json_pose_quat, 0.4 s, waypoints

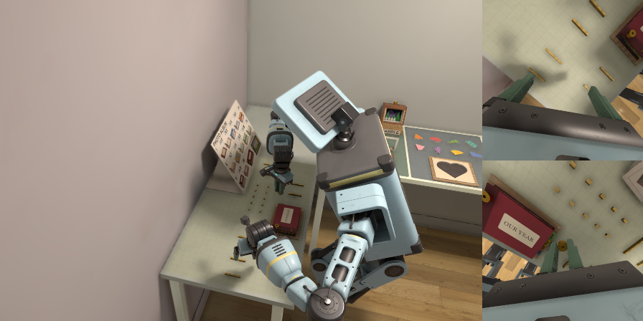R 323 -125 86, 0 -1 -100, 69 -73 0, 18. L 407 259 113, 14 -32 -94, -92 -38 -1, 106. Base. Camera 333 1130 1222, 10 -78 -61, -99 -13 0
{"right": {"position": [0.323, -0.125, 0.086], "rotation": [0.003, 0.929, 0.369, -0.002], "gripper": 0.018}, "left": {"position": [0.407, 0.259, 0.113], "rotation": [0.096, 0.817, -0.548, 0.152], "gripper": 0.106}, "base": [0.000, 0.000, 0.000]}

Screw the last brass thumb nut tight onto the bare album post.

{"right": {"position": [0.302, -0.068, 0.096], "rotation": [0.001, 0.822, 0.570, 0.000], "gripper": 0.015}}
